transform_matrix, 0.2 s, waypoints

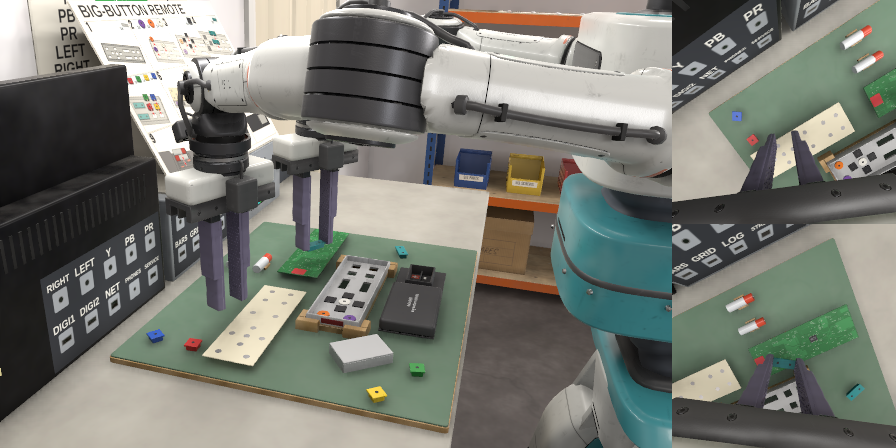R 487 -66 909, 0 0 -100, -58 -82 0, 35. L 540 147 909, -1 0 -100, -44 -90 1, 25. Base. Camera 257 773 1267, 21 -91 -36, -97 -24 3
right matrix: 0.815 -0.579 0.003 0.487 -0.579 -0.815 -0.003 -0.066 0.004 0.001 -1.000 0.909; gripper: 0.035
left matrix: 0.900 -0.436 -0.011 0.540 -0.436 -0.900 -0.001 0.147 -0.009 0.006 -1.000 0.909; gripper: 0.025
base: 0.000 0.000 0.000

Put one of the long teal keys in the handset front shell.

right matrix: 0.962 -0.273 -0.005 0.448 -0.273 -0.962 -0.002 -0.028 -0.004 0.004 -1.000 0.908; gripper: 0.032
left matrix: 0.835 -0.550 0.000 0.587 -0.550 -0.835 0.007 0.175 -0.004 -0.006 -1.000 0.909
